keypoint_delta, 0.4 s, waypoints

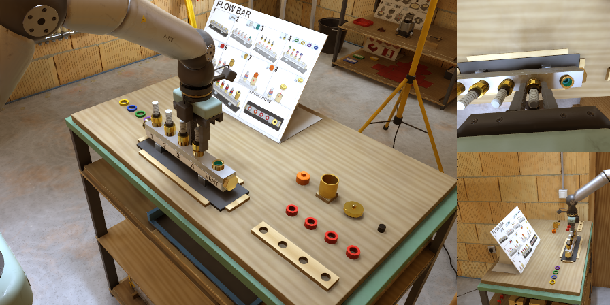R -59 545 775, 0 100 0, 69 0 -72, 27. Base. Camera 668, 1 59 80, 100 -2 0

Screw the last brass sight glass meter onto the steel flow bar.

R501504500527500486472500514 B500500500
